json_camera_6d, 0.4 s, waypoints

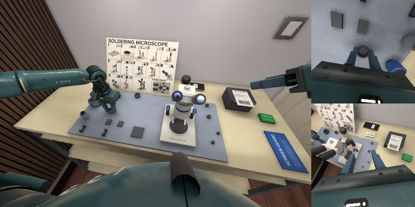R 289 -55 315, -25 2 97, 93 -26 25, 48. L -233 33 613, 0 69 72, -98 -13 12, 33. Base. Head 10 46. Camera 1344, 0 -70 -72
{"right": {"position": [0.289, -0.055, 0.315], "rotation": [-0.255, -0.966, -0.050, 0.933, -0.259, 0.250], "gripper": 0.048}, "left": {"position": [-0.233, 0.033, 0.613], "rotation": [-0.183, 0.707, -0.683, -0.983, -0.135, 0.124], "gripper": 0.033}, "base": [0.000, 0.000, 0.000], "head": [0.173, 0.802]}

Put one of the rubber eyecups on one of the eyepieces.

{"right": {"position": [0.289, -0.055, 0.315], "rotation": [-0.255, -0.966, -0.050, 0.933, -0.259, 0.249], "gripper": 0.048}, "left": {"position": [-0.230, 0.003, 0.581], "rotation": [-0.183, 0.711, -0.679, -0.983, -0.135, 0.123], "gripper": 0.000}, "base": [0.000, 0.000, 0.000], "head": [0.171, 0.801]}
